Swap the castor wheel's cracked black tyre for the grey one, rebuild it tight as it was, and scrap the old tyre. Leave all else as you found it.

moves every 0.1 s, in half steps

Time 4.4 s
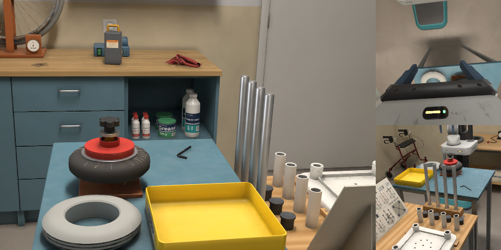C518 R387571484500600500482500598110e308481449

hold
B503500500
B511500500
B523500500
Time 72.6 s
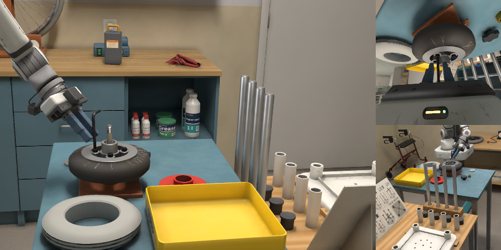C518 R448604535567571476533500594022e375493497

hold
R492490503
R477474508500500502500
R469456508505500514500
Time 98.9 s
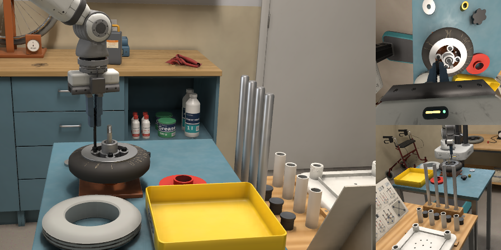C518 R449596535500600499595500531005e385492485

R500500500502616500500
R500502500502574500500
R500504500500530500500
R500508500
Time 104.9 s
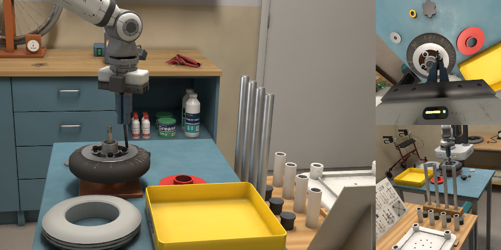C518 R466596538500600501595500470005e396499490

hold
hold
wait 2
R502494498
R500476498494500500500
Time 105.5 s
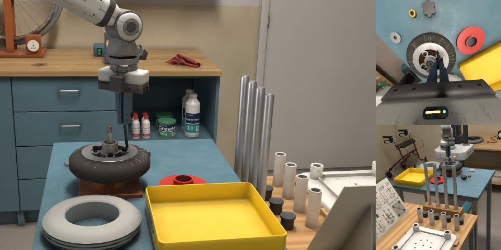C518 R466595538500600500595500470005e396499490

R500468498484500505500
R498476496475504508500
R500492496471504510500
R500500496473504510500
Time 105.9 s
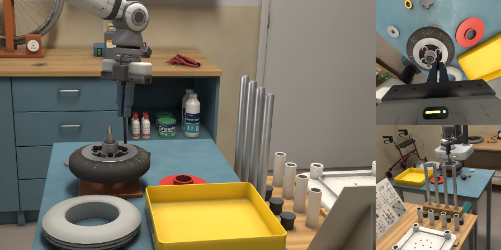C518 R466591537494598483595500468005e398502494

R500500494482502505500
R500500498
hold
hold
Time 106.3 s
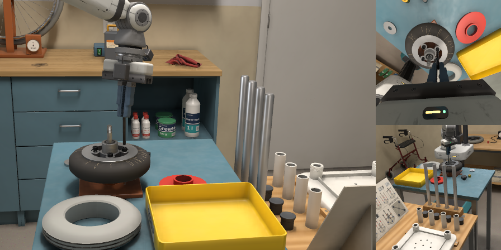C518 R466591537493597478594500467005e400504496

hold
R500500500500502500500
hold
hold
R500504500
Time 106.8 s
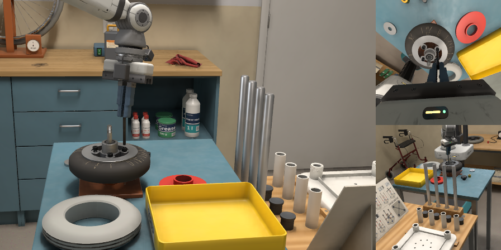C518 R466591537493597478594500466005e400504496

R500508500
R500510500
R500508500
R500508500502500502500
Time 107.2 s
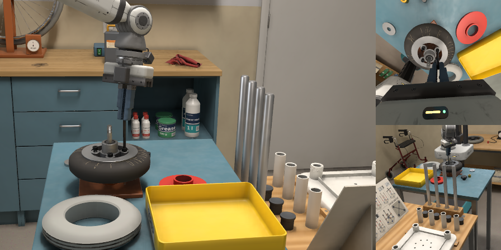C518 R466593537492597478594500466005e401505497

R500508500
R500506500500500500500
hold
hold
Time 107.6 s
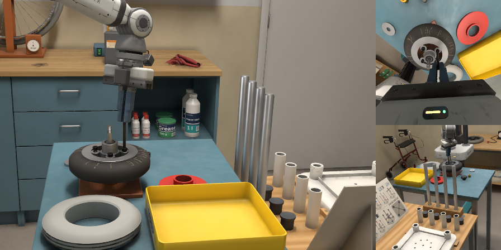C518 R466594537492597478594500466005e401505497

hold
R500500500500500500517
hold
hold
hold
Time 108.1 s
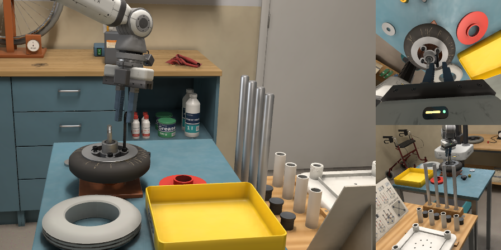C518 R466594537492597478594500466022e401505497

hold
hold
R500502502512500497500
R500510504529500490500
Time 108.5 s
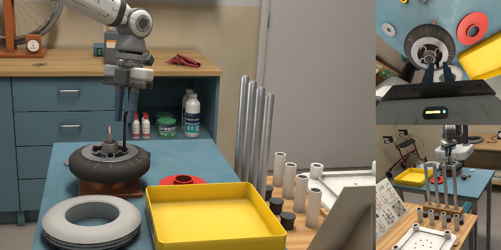C518 R466594537493598481594500466022e401504496

R500518502535500487500
R500526502527500490500
R502526504514500495500
hold
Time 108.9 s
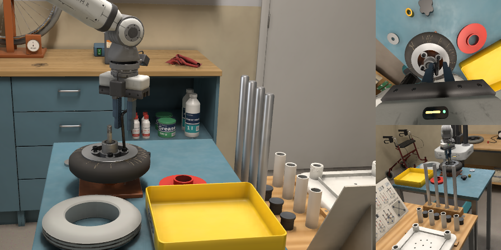C518 R466599538499600499594500466022e398500491

R500502500502500500478
hold
hold
hold
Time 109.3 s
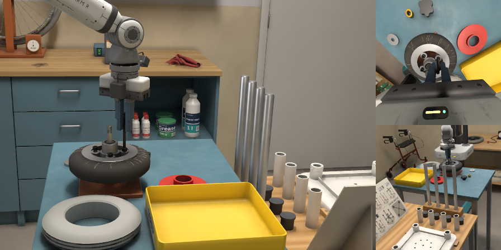C518 R466600538499600500594501466007e398500490

hold
hold
hold
hold
R500500500500454498500
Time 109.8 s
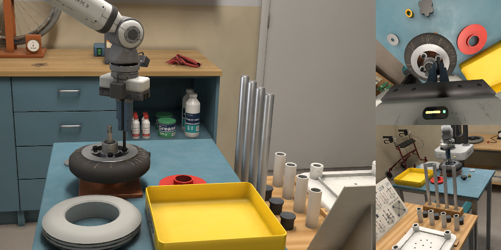C518 R466600538499600500595501468005e398500490

R498500500500406498500
R500500498500384500500
R500500498500382500500
R500500498500382500500
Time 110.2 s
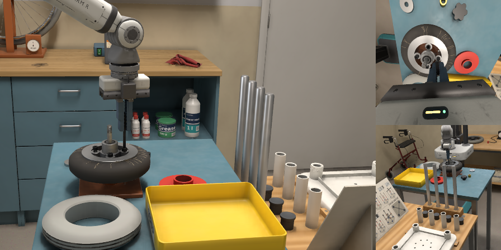C518 R466600538499600501588500547005e398500490

R500500500500382498500
R500500500498384498500
R500500500498382498500
R500500498500382500500
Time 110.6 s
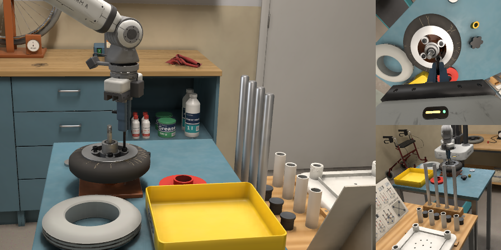C518 R466600538500600500534500594005e397500491

R500498498500382500500
R500498500500384500500
R500498500500382498500
R500498500500382498500
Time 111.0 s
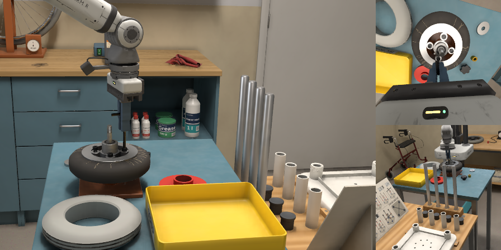C518 R466599538500600500444500583005e397500490

R500498500500382500500
R500498500500382500500
R500498500500382500500
R500500500500384498500
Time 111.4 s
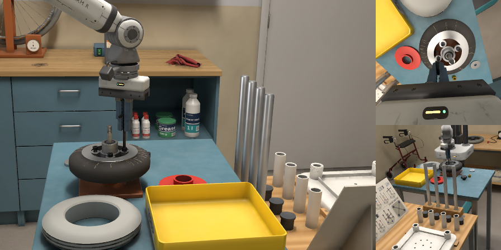C518 R466599538500600500401500514005e397500490

R500500500500384500500
R500500500500382500500
R500500500500382500500
R500500500500382500500
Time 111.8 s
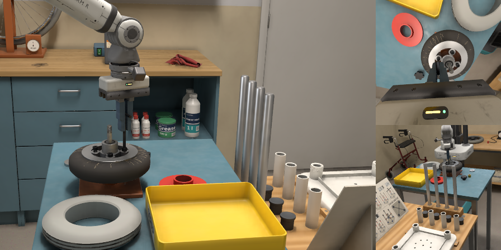C518 R466599538500600500423500436005e397500490

R500500500500382500500
R500500500500382500500
R500500500500382500500
R500498500500382500500
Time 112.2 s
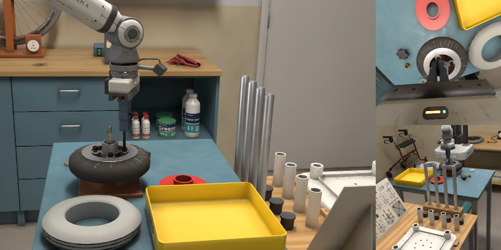C518 R466599538500600500497500400005e398500491

R500498500500390500500
R498492500500430500500
R498486500500480500500
R500486500500544500500
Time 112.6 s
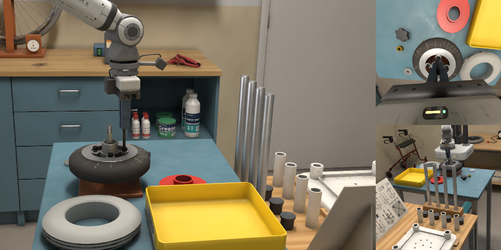C518 R466598538500600500536500407005e397500490

R500494498500594500500
R500500498500618500500
R500500500500622500500
R500498500500624500500
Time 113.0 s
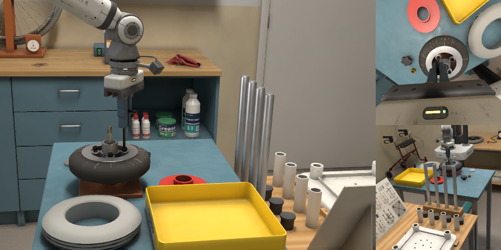C518 R466597538500600500453500412005e397499490

R500500500500624500500
R498500500500624500500
R498500500500624500500
R498498500500624500500
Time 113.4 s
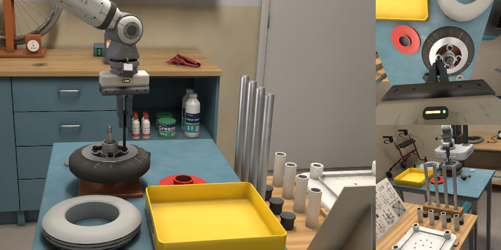C518 R466597538500600500402500480005e397499490

R500500498500622502500
R500500500500622502500
R500500500500624500500
R498498500500624500500
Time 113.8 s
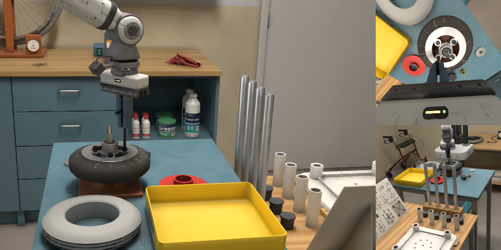C518 R466598538500600500422500563005e397499490

R498498500500624500500
R500500500500624500500
R500500502500624500500
R500500500500624500500
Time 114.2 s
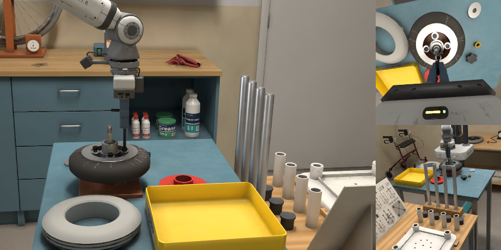C518 R466597538500600500499500600005e397499490

R500500500500624500500
R500500500500622500500
R500498500502622500500
R500498500502624500500
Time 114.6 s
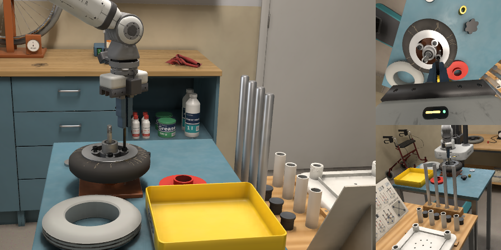C518 R466597538500600500576500565005e397499490

R500500500500624500500
R500500500500624500500
R500500500500616500500
R500500500500574500500
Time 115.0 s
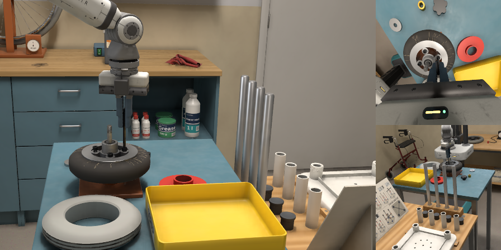C518 R466597538500600500599500487005e397499490

R500504500500530500500
R500508500
R500510500
hold
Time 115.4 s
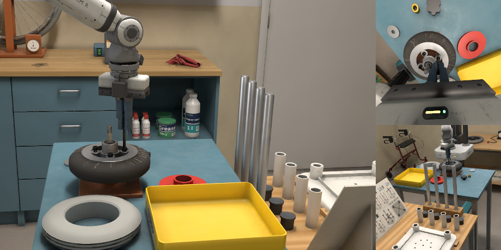C518 R466599538500600500598500482005e397500490

R500502500
hold
hold
hold
